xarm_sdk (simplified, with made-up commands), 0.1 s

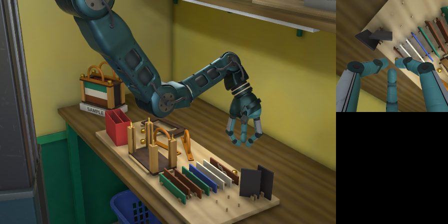R 527 164 196, 2 5 -100, -62 79 3, 15, tips 0 -17 151, 13 8 151, -12 7 151. Base. Camera 69 -985 813, 18 90 -39, 98 -19 -1
arm.set_servo_cartesian([527.0, 163.9, 196.5, 178.5, 2.9, -142.0])
arm.set_gripper_position(84)
arm.move_thumb(0.0, -17.2, 151.3)
arm.move_index(13.4, 7.7, 151.2)
arm.move_middle(-12.3, 7.1, 150.9)
base.move(0.0, 0.0, 0.0)

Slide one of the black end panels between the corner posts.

arm.set_servo_cartesian([536.7, 127.5, 171.4, 178.3, 3.4, -146.5])
arm.set_gripper_position(114)
arm.move_thumb(0.0, -18.1, 152.4)
arm.move_index(16.2, 9.6, 152.7)
arm.move_middle(-16.0, 8.9, 152.6)
